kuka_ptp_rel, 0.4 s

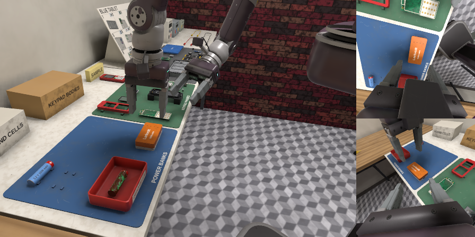R joints -26 60 32 71 103 51 19, 428 174 101, -1 84 -55, 100 1 0, 68. L joints 19 43 26 94 -1 17 -75, 423 319 105, 0 0 -100, -83 -55 0, 68. Torso joints 834. Base. Camera 16 665 395, 57 -65 -51, -73 -68 6

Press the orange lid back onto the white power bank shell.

R: PTP_REL {A1 0.05, A2 0.08, A3 -0.05, A4 -0.06, A5 -0.08, A6 0.02, A7 0.06}
L: PTP_REL {A1 1.35, A2 -3.83, A3 -0.64, A4 2.41, A5 0.04, A6 2.08, A7 -1.40}
